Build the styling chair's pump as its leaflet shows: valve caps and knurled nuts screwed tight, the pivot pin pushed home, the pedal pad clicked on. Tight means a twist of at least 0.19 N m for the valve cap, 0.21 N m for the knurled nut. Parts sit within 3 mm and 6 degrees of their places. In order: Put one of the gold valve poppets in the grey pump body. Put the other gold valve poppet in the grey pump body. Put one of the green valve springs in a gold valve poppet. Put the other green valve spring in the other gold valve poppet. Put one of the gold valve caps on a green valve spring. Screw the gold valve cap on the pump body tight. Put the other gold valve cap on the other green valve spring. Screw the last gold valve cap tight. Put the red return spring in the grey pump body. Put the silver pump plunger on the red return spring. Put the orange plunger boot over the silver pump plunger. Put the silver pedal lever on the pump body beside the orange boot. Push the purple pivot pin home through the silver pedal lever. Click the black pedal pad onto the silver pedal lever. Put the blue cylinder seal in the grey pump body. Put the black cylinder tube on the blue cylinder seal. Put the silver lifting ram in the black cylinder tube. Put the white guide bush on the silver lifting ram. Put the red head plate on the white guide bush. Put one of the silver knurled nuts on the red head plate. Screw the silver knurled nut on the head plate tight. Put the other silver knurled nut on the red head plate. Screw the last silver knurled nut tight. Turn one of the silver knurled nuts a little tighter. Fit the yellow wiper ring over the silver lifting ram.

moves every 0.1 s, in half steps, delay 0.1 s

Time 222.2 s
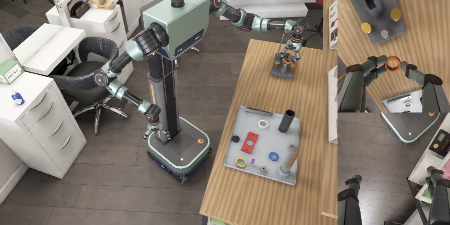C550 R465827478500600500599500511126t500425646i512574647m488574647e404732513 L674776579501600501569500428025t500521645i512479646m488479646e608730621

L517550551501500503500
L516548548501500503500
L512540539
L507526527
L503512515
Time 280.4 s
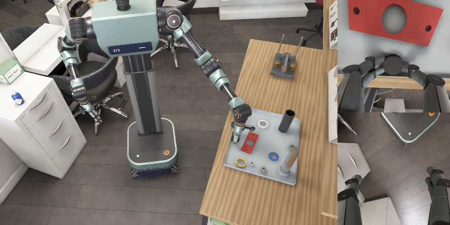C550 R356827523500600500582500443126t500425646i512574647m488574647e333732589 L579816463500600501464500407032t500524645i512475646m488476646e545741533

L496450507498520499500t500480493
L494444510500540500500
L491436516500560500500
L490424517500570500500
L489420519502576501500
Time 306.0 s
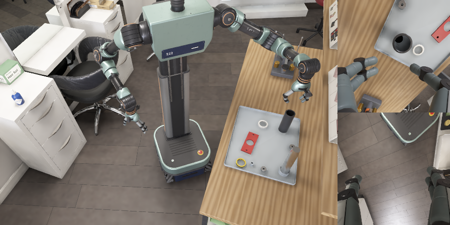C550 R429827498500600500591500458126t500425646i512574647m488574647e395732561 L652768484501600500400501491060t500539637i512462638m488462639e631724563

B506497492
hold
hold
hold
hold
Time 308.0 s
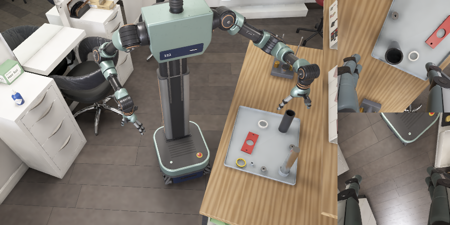C550 R427827497500600500590500456126t500425646i512574647m488574647e394732560 L650768478501600500400501493126t500575645i512426646m488426647e629725554

L498518503500502500500t500487500i500512500m500512500
L495530504502504501500t500488500i500512500m500512500
L495536504501506503500t500490500i500511500m500511500
L495530504t500493500i500511500m500511500
L498514503500502500500i500511500m500511500
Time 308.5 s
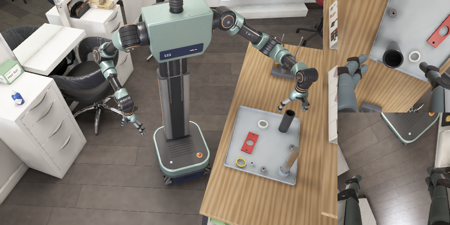C550 R427827497500600500590500456126t500425646i512574647m488574647e394732560 L650775478499600500400499496102t500561646i512441647m488441647e627727554

Lt500495500i500511500m500511500
Lt500494500i500511500m500511500
Lt500493500i500511500m500511500
Lt500492500i500510500m500510500
Lt500491500i500505500m500505500
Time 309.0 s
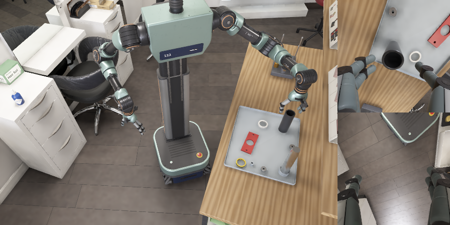C550 R427827497500600500590500456126t500425646i512574647m488574647e394732560 L649776479500600500400500497077t500552646i512457647m488457647e627728554

Lt500491500i500503500m500504500
Lt500491500
Lt500501500i500504500m500504500
Lt500497499i500506499m500506499
L499502502t500499500i500501500m500501500
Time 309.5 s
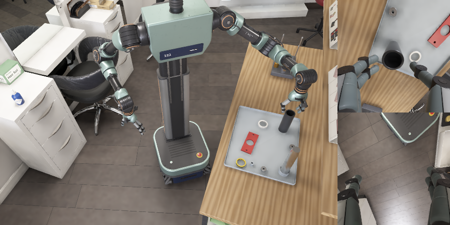C550 R427827497500600500590500456126t500425646i512574647m488574647e394732560 L649776479500600500400500497062t500543646i512463647m488463647e627728554

L499514502t500493499i500502499m500502499
L497526501t500498500i500497500m500497500
L497530501
L499528502499500497500
L499524502
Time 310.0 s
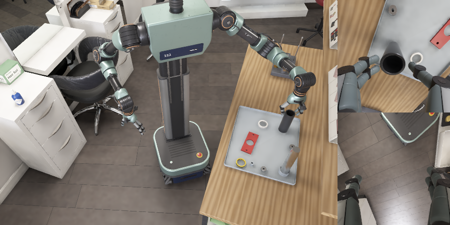C550 R427827497500600500590500456126t500425646i512574647m488574647e394732560 L649782478500600500400500497058t500539646i512463646m488463646e625731553

L499518502t500493500i500507500m500507500
L499508502t500498500i500501500m500501500
L499502502t500490498i500507499m500507499
Lt500495500i500505500m500505500
Lt500495500
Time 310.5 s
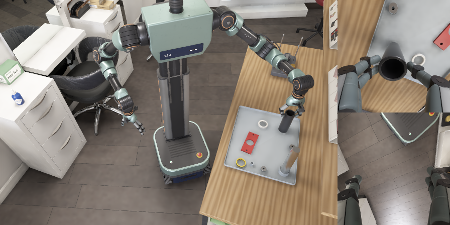C550 R427827497500600500590500456126t500425646i512574647m488574647e394732560 L650786479501600500400501497048t500533645i512467646m488467646e623733554

Lt500500501i500500501m500500501
Lt500489498i500507499m500508499
Lt500479493i500515496m500516496
Lt500473490i500521494m500521494
Lm500521494
Lt500473490i500521494m500523493
Lm500523494
L499492502
L499474502
L495458501
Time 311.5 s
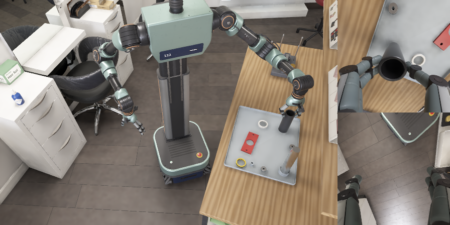C550 R427827497500600500590500456126t500425646i512574647m488574647e394732560 L649786479501600500400501497043t500529645i512470646m488469647e623733554

L486450504500492500500
L476446509500484500500
L464444511500474500500
L455444514500468500500
L450444515500466500500
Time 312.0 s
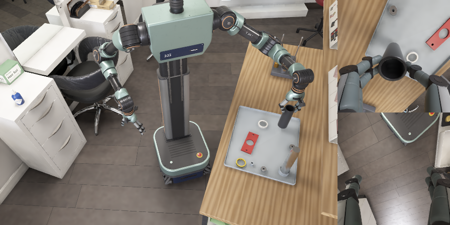C550 R427827497500600500590500456126t500425646i512574647m488574647e394732560 L646775480501600500401501486043t500529645i512470646m488469647e627727556

L455446514500468500500
L464456511499474502500
L474468508499482502500
L487480506
L495490504500498500500
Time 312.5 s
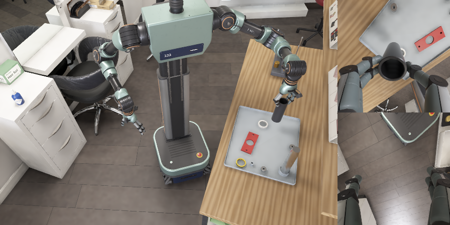C550 R427827497500600500590500456126t500425646i512574647m488574647e394732560 L636765482500600500408500461043t500529645i512470646m488469647e632720561

hold
hold
hold
hold
L495490501
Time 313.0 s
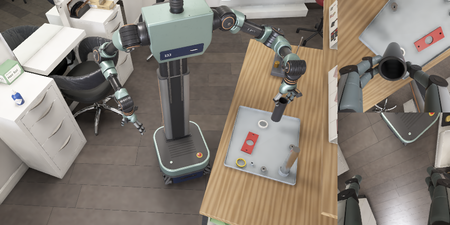C550 R427827497500600500590500456126t500425646i512574647m488574647e394732560 L635764483500600500408500460043t500529645i512470646m488469647e632719561

hold
hold
hold
B497501502
B490505507
B481509513
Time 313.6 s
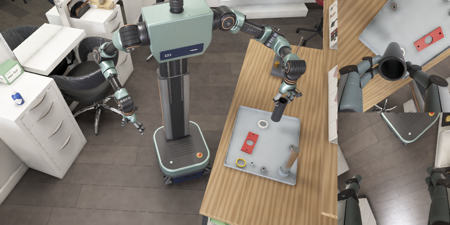C550 R427827497500600500590500456126t500425646i512574647m488574647e394732560 L635764483500600500408500460043t500529645i512470646m488469647e632719561

B472513518
L501492514 B463516524
B455520530
B449522534
B444525537
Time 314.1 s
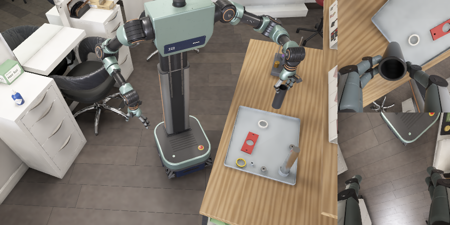C550 R435827510500600500593500463126t500425646i512574647m488574647e397732570 L643764511500600500412500453043t500529645i512470646m488469647e634718590

B441526539
B437527541
B436527542
B439526541
B440526540
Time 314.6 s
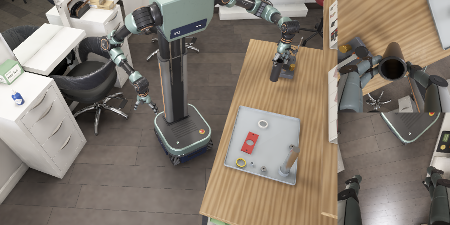C550 R447827536500600500597500478126t500425646i512574647m488574647e400732590 L653764568500600500420500440043t500529645i512470646m488469647e632719644

B441525539
B448522535
B454520531
B460518527
B468514521
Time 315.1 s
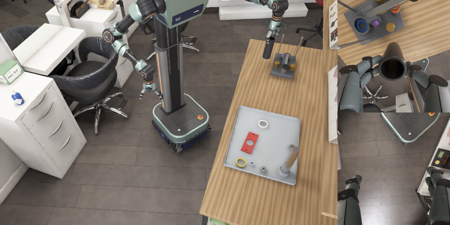C550 R454827561500600500600500491126t500425646i512574647m488574647e401732607 L654764622500600500429500430043t500529645i512470646m488469647e623720694

B477511516
B486507510
hold
hold
L502492492 B500500500
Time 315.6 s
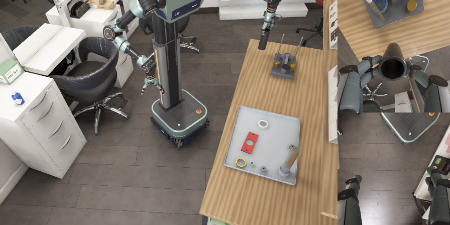C550 R456827571500600499600500497126t500425646i512574647m488574647e401732614 L652764642500600499432500426043t500529645i512470646m488469647e618719712

L518484501500492500500
L538474510500484500500
L563464515501476498500
L584462514501468498500
L599468513501464498500
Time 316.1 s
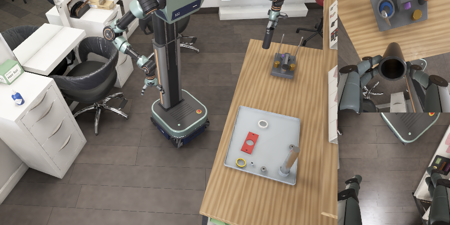C550 R456827571500600500600500497126t500425646i512574647m488574647e401732614 L661761643500600500440500420043t500530645i512470646m488469647e619720708

L601480512501464498500
L595494508502464497500
L585506500502464497500
L562518480500464496500
L536524456500466496500
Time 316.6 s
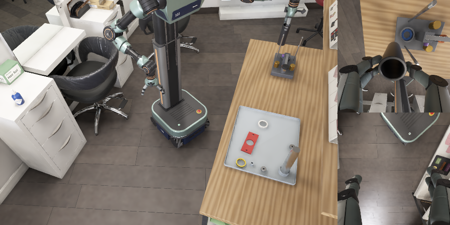C550 R456827571500600500600500496126t500425646i512574647m488574647e401732614 L687759645499600501471501404043t500529645i512470646m488469647e625722689

L514530432502466497500
L501532418502468497500
L496526426500474496500t500474491i500519495m500524492
L497514450500482496500
L497502477501490498500
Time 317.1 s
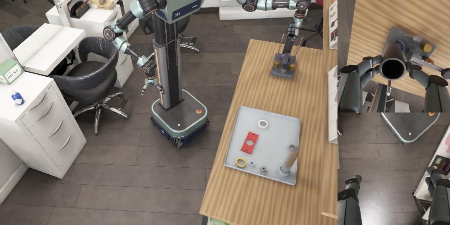C550 R456827570500600500600500497126t500425646i512574647m488574647e401732614 L693769628500600502499502400042t500529645i512471646m488469647e624723667

hold
hold
hold
hold
hold
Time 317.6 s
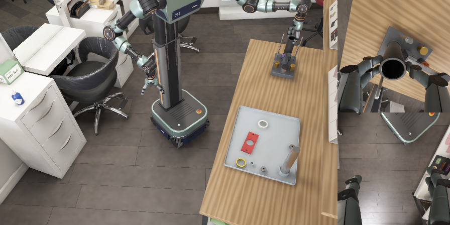C550 R456827571500600500600500497126t500425646i512574647m488574647e401732614 L693771626501600502504502400042t500529645i512471646m488469647e624723664

hold
L496490500
hold
hold
L495490501
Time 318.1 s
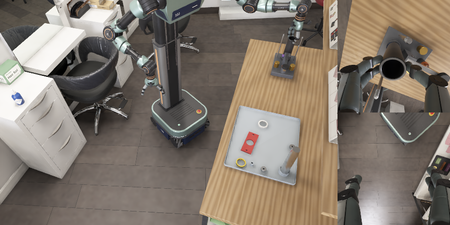C550 R456827571500600500600500496126t500425646i512574647m488574647e401732614 L693771625501600502504502400042t500529645i512471646m488469647e624723664

L494492503
L493494505
L494498503
L495502501
L495504501
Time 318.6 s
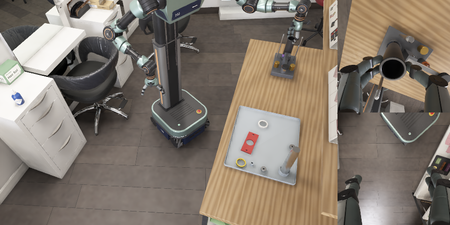C550 R456827571500600500600500497126t500425646i512574647m488574647e401732614 L692772626501600502504502400042t500529645i512471646m488469647e623724665

L495504501
L496502500
L497502501
hold
hold
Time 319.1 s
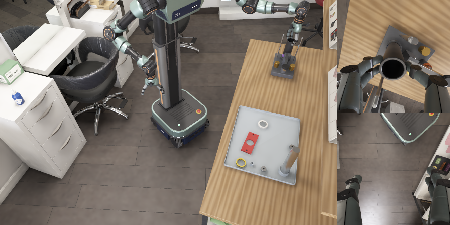C550 R456827571500600500600500497126t500425646i512574647m488574647e401732614 L692775626501600502504502400042t500529645i512471646m488469647e623725664

hold
hold
L495492501
hold
L496490502
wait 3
L496496500498498499500t500484496i500511498m500515496
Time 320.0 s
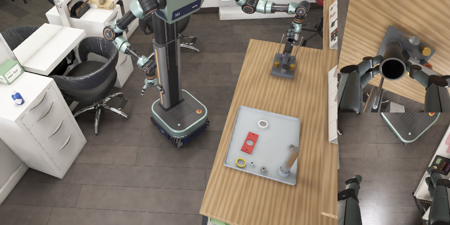C550 R456827571500600500600500497126t500425646i512574647m488574647e401732614 L692775626501600502504502400042t500529645i512471646m488469647e623725665

Lt500497500i500502500m500503500
L495494501t500501500i500499500m500499500
L495492501t500502500i500498500m500498500
L497478501t500503500i500497500m500497500
L497462501t500505500i500495500m500495500
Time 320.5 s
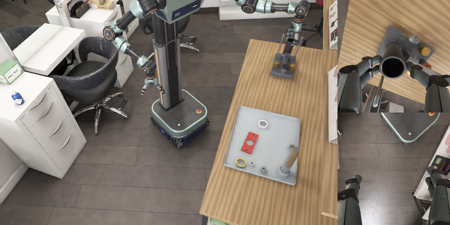C550 R456827571500600500600500497126t500425646i512574647m488574647e401732614 L692774626501600501505501400047t500532645i512468647m488467647e623725665

L495450504500498500500t500506500i500495500
L493448508500492500500t500499500i500499500m500501500
L487450515496474500500t500493499i500505499m500506499
L480446523491456500500t500497500i500503500m500504499
L475438532488440500500t500494499i500506499m500505499
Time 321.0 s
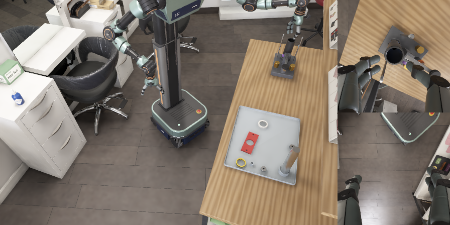C550 R456827570500600500600500497126t500425646i512574647m488574647e401732614 L690761628502600499518499402048t500532645i512467646m488467647e624723668

L472432537488432500500t500501500i500501500m500501500
L472434537488434500500
L472438532488438500500
L477448524488450500500
L483464518493464500500
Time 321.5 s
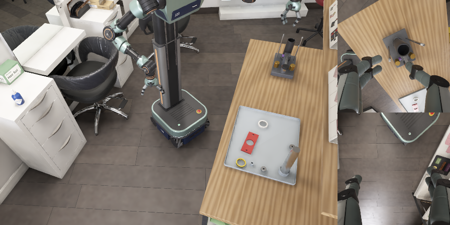C550 R456827571500600500600500497126t500425646i512574647m488574647e401732614 L684745636506599491569489428046t500532645i512469646m488468646e626720688

L491480511497480501500
hold
hold
hold
L497498501
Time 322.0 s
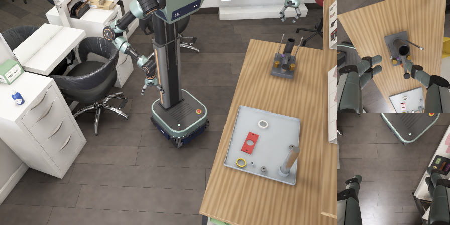C550 R456827570500600500600500497126t500425646i512574647m488574647e401732614 L683741638507599490577488437046t500532645i512469646m488468646e626717694

hold
hold
L499500502
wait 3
B502499497
B509496489
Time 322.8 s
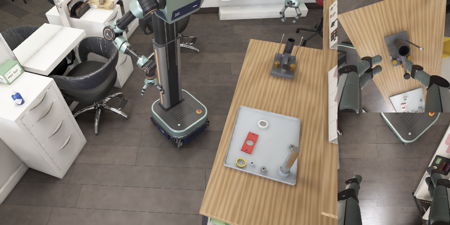C550 R456827571500600500600500496126t500425646i512574647m488574647e401732614 L683742638507599490577488437046t500532645i512469646m488468646e626717694

B518491477
L500498493500500500500 B528485465
B536480454
B544476444
B550472436
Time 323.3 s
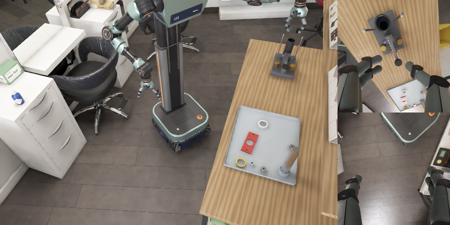C550 R449827562500600500599500484126t500425646i512574647m488574647e399732612 L682742601505599488569487428046t500532645i512469646m488468646e632717669

B554469430
B557467424
B557467424
B558466423
B557466424
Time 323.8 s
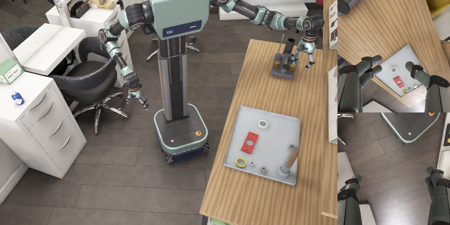C550 R428827544500600500591500458126t500425646i512574647m488574647e394732606 L664742519502599487547488413046t500532645i512469646m488468646e634717600

B554468429
B548472436
B544475442
B536480453
B528485464
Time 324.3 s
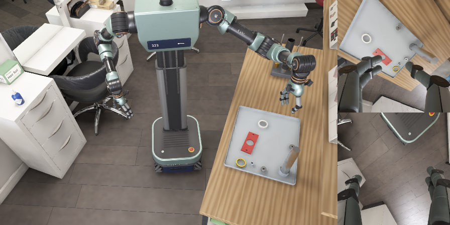C550 R405827533500600500578500437126t500425646i512574647m488574647e388732602 L627742451499599488524488404046t500532645i512469646m488468646e618716536

B519491475
B510495487
hold
hold
hold
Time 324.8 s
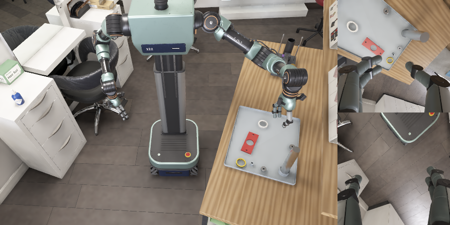C550 R399827532500600500574500433126t500425646i512574647m488574647e385732601 L616742437498599487518488402046t500532645i512469646m488468646e610716516

hold
hold
hold
hold
hold
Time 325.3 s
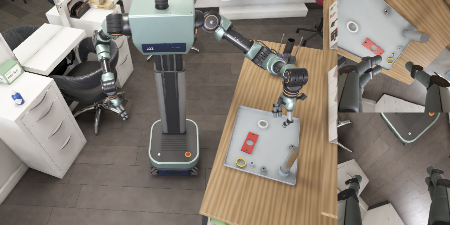C550 R399827532500600500574500433126t500425646i512574647m488574647e386732601 L616742436498599487518488402046t500532645i512469646m488468646e609717516

L501498503500498500500
L506504494498488503500
L512512484496474507500
L520520470496460511500
L527526460494448515500
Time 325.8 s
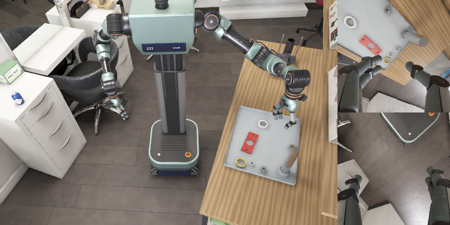C550 R399827532500600500574500433126t500425646i512574647m488574647e386732601 L618744434496599485531487406046t500532645i512469646m488468646e609717515

L529530457493440517500
L532530456490436517500
L532530456490436517500
L532530456493436517500
L530530455493438517500
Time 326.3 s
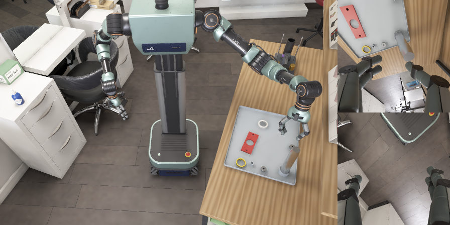C550 R400827532500600500574500433126t500425646i512574647m488574647e386732601 L627752421491596475579492439046t500532645i512469646m488468646e604717508

L528528459492444514500
L522520469494456510500
L514512480495468509500
L507504492496484502500
hold
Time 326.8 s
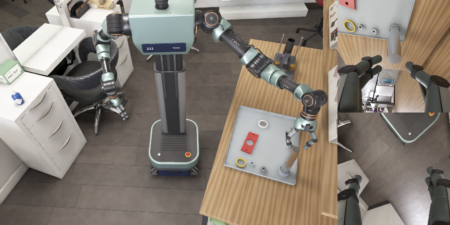C550 R400827532500600500574500433126t500425646i512574647m488574647e386732601 L633759412492594467597500476046t500532645i512469646m488468646e600715501

hold
hold
L498514499
L497530498
L497540498
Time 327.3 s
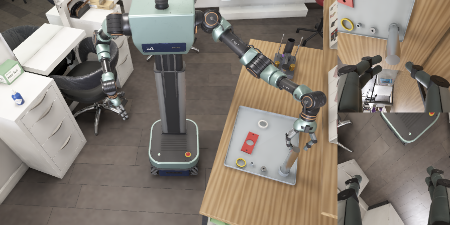C550 R400827532500600500574500433126t500425646i512574647m488574647e386732601 L633761412492594467597500477046t500532645i512469646m488468646e599716501

L498542499
L499540502500498500500
L499536502
L499532502
L499526502t500497500i500503500m500504500
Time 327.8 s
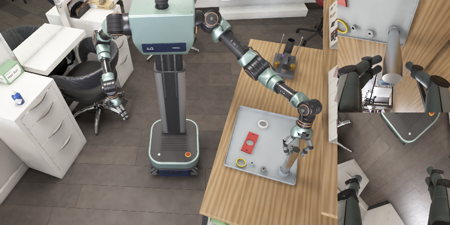C550 R400827532500600500574500433126t500425646i512574647m488574647e386732601 L632773411492594467597500477046t500532645i512469646m488468646e597718500

L499516502t500489500i500511500m500512500
Lt500494499i500504499m500505499
L498498503t500499500i500501500m500502500
Lt500498500i500502500m500502500
Lt500487497i500510498m500510498
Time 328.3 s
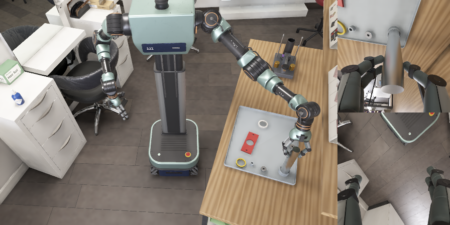C550 R400827532500600500574500433126t500425646i512574647m488574647e386732601 L632776411493594467597500477036t500527645i512473646m488474646e596719499

Lt500477492i500518495m500518495
L499494502t500474489i500521493m500521493
L499476502m500520493
L498454503t500475490m500520493
L494432506i500521493
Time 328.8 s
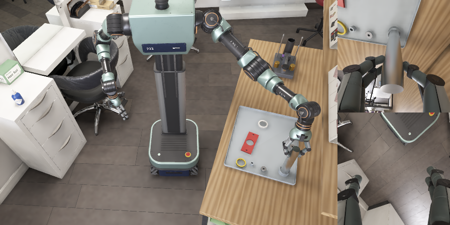C550 R400827532500600500574500433126t500425646i512574647m488574647e386732601 L632774411492594467597500477030t500524645i512476646m488477646e596719499

L486420513498502499500
L469410522
L455402530499504502500
L447402536499504502500
L445400535500504500500
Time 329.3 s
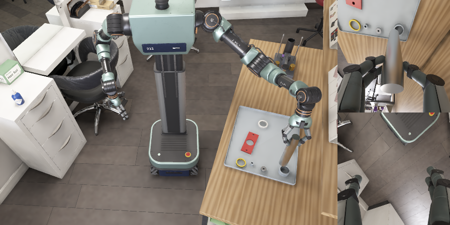C550 R400827532500600500574500433126t500425646i512574647m488574647e386732601 L626754415492594467597500476030t500524645i512476646m488477646e602719506

L444398537500506500500
L445398535
L448400535499504502500
L452408532499504502500
L461426528
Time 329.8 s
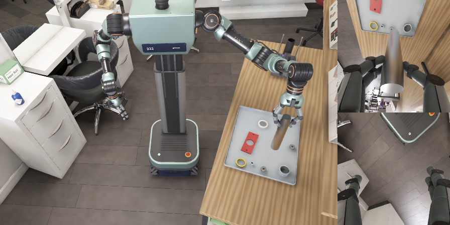C550 R400827532500600500574500433126t500425646i512574647m488574647e386732601 L612729424491594467596499472030t500524645i512476646m488477646e608714512

L472444521500502500500
L484466512
hold
hold
hold
